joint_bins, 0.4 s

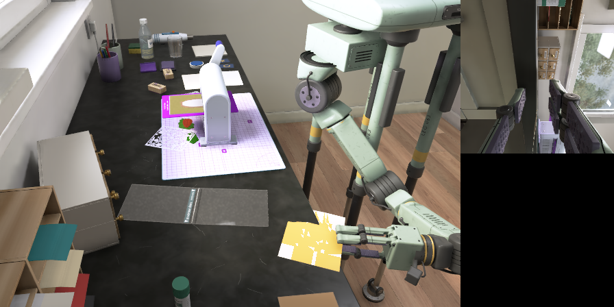R joints -120 45 47 83 53 97 -23, 440 451 901, 87 -50 0, 0 0 100, 32. Torso joints 605. Camera 877 874 1507, -32 -77 -56, -92 38 0

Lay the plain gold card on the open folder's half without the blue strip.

129 123 125 135 132 128 124 69 128
